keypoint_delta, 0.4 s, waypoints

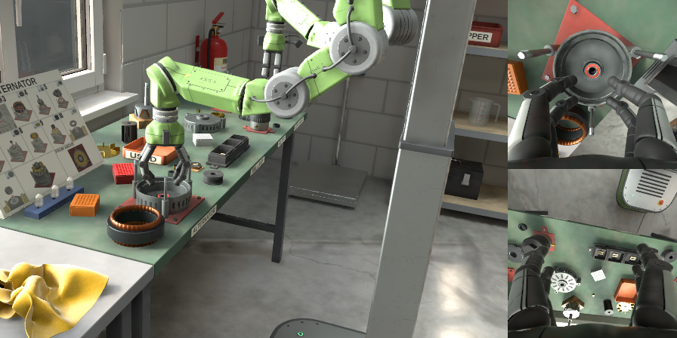R 85 371 1816, 0 100 0, -10 0 -99, 126, tips 18 -74 147, 18 74 147, -18 74 147, -18 -74 147. L -182 529 1284, 0 100 0, 98 0 20, 44, tips 18 30 147, 18 -30 147, -18 -31 147, -18 31 147. Base. Camera 614, 3 36 93, 100 -8 0

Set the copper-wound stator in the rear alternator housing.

R500500500 L497469491541499494461500506t500522500i500478500m500478500r500522500
